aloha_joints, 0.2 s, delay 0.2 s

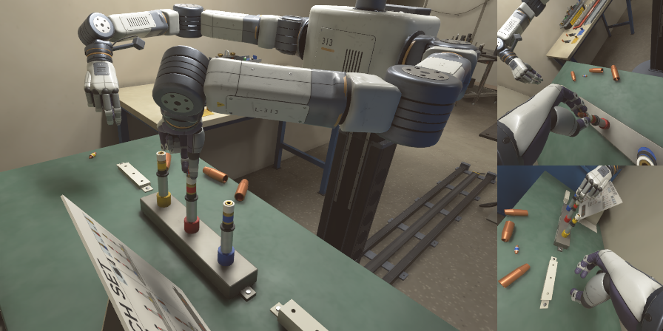R joints 93 62 -96 76 125 -68 -63, 584 -350 171, -1 0 -100, 34 94 0, 30, tips 15 24 124, 24 69 125, 6 69 125, -10 40 66, -21 39 59. L joints 89 17 -87 62 123 -82 -76, 579 11 184, 0 0 -100, 47 88 0, 9, tips 20 -35 125, 24 -60 126, 6 -58 124, -10 -43 56, -22 -42 51. Torso joints 694. Base. Camera 879 489 502, -60 -64 -48, -75 66 7
[1.550, 0.301, -1.517, 1.082, 2.155, -1.429, -1.319, 0.09, 0.020, -0.035, 0.125, 0.024, -0.060, 0.126, 0.006, -0.058, 0.124, -0.010, -0.043, 0.056, -0.022, -0.042, 0.051, 1.624, 1.075, -1.678, 1.334, 2.176, -1.181, -1.092, 0.31, 0.015, 0.024, 0.124, 0.024, 0.069, 0.125, 0.006, 0.069, 0.125, -0.010, 0.040, 0.066, -0.021, 0.039, 0.059, 0.694, 0.000, 0.000, 0.000]

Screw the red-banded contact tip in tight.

[1.660, 0.513, -1.688, 1.523, 1.878, -0.890, -0.382, 0.16, 0.015, -0.031, 0.125, 0.024, -0.062, 0.126, 0.006, -0.062, 0.125, -0.010, -0.040, 0.064, -0.021, -0.039, 0.057, 1.625, 1.075, -1.677, 1.333, 2.176, -1.183, -1.093, 0.31, 0.014, 0.025, 0.124, 0.024, 0.069, 0.125, 0.006, 0.069, 0.125, -0.010, 0.040, 0.066, -0.021, 0.039, 0.059, 0.694, 0.000, 0.000, 0.000]
